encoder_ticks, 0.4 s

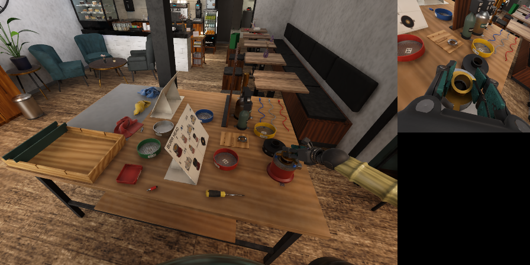R joints 120 113 47 119 -124 -31 -159, 584 -656 182, 80 0 -60, 0 -100 0, 43. Torso joints 760. Base. Head -16 40. Camera 133 -26 818, 74 -21 -64, -27 -96 0
3419,3339,2579,3398,632,1696,243,43,760,0,0,2048,1867,2503

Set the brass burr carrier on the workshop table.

3372,3404,2674,3495,639,1630,236,33,760,0,0,2048,1868,2503
